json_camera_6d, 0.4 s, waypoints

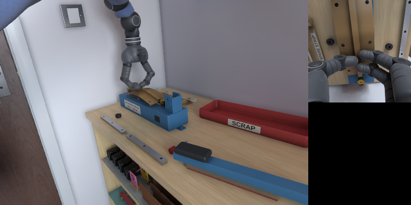R -66 -63 864, 9 93 36, -89 24 -40, 0, tips 0 -15 159, 15 9 161, -15 4 158. Camera 339, -10 -93 -35
{"arm": {"position": [-0.066, -0.063, 0.864], "rotation": [0.453, 0.281, -0.846, -0.887, 0.235, -0.397], "gripper": 0.000, "thumb": [0.000, -0.015, 0.159], "index": [0.015, 0.009, 0.161], "middle": [-0.015, 0.004, 0.158]}}

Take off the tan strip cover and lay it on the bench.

{"arm": {"position": [-0.064, -0.051, 0.868], "rotation": [0.445, 0.284, -0.849, -0.891, 0.232, -0.390], "gripper": 0.000, "thumb": [0.000, -0.010, 0.157], "index": [0.015, 0.002, 0.157], "middle": [-0.015, 0.004, 0.158]}}
